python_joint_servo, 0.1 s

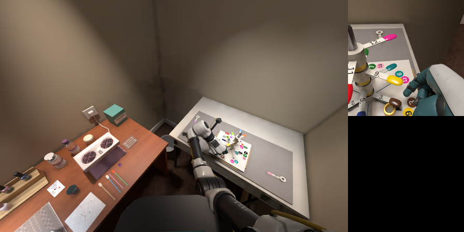R joints 24 -7 62 -48 -110 162, 436 -314 847, 23 -47 -85, -90 -44 0, 24, tips 15 20 124, 15 74 126, 6 44 74, -10 40 66, -22 39 60. Torso joints 411. Base. Camera 76 -4 1516, 70 -1 -72, -2 -100 0
arm.servo_j([0.425, -0.130, 1.080, -0.844, -1.920, 2.829])
arm.gripper.move(0.024)
arm.move_thumb(0.015, 0.020, 0.124)
arm.move_index(0.015, 0.074, 0.126)
arm.move_middle(0.006, 0.044, 0.074)
arm.move_ring(-0.010, 0.040, 0.066)
arm.move_little(-0.022, 0.039, 0.060)
torso.move(0.411)
base.move(0.000, 0.000, 0.000)

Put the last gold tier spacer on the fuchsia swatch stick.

arm.servo_j([0.447, -0.102, 0.998, -0.806, -1.870, 2.867])
arm.move_thumb(0.015, 0.019, 0.125)
arm.move_middle(0.006, 0.044, 0.073)
arm.move_little(-0.021, 0.039, 0.060)
